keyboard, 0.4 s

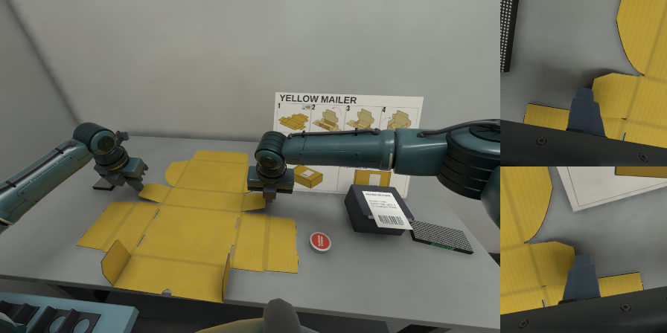R 54 440 401, 4 97 26, 99 -1 -12, 0. L -339 441 448, 1 97 26, 99 2 -12, 0. Base. Head 7 39. Camera 480, 0 63 78, 100 0 0

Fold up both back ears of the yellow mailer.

R> d24 f14 s4 L> a25 f13 w2
